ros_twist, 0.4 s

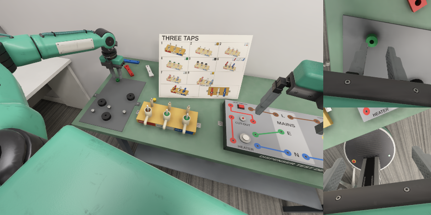R 395 -154 288, 0 0 -100, 0 -100 0, 110. L 570 523 43, 0 -1 -100, 18 -98 1, 31. Base. Head 25 52. Camera 123 34 541, 55 26 -79, 43 -90 0

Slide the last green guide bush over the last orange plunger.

right_twist: {linear: {x: 0.000, y: 0.000, z: 0.000}, angular: {x: 0.00, y: 0.00, z: 0.00}}
right_gripper: {position: 0.110}
left_twist: {linear: {x: 0.007, y: 0.023, z: -0.012}, angular: {x: 0.00, y: 0.00, z: 0.00}}
left_gripper: {position: 0.031}
cmd_vel: {linear: {x: 0.000, y: 0.000}, angular: {z: 0.000}}
head: {pan: 0.00, tilt: 0.00}
